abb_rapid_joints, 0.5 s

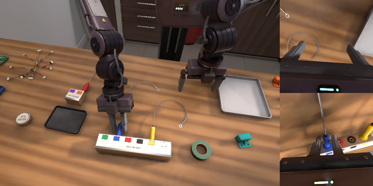R joints -55 137 34 94 -33 3 150, 643 -278 23, 51 11 -85, 11 98 19, 26. L joints 117 6 -110 79 -79 29 162, 512 -3 89, 0 0 -100, 0 100 0, 110. Torso joints 576. Camera 898 -203 562, -60 -1 -80, -2 100 0
T_ROB_R: MoveAbsJ [-54.6,136.6,34.5,94.4,-32.6,3.4,150.2], vmax, fine, tool0;
T_ROB_R: g_MoveTo 26.2;
T_ROB_L: MoveAbsJ [116.6,6.0,-109.8,79.3,-78.6,28.8,161.5], vmax, fine, tool0;
T_ROB_L: g_MoveTo 110.0;
Set_torso [576.4];

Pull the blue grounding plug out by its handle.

T_ROB_R: MoveAbsJ [-54.3,136.4,34.4,94.9,-32.5,3.6,149.8], vmax, fine, tool0;
T_ROB_R: g_MoveTo 0.2;
T_ROB_L: MoveAbsJ [116.6,5.8,-109.8,79.1,-78.6,28.9,161.3], vmax, fine, tool0;
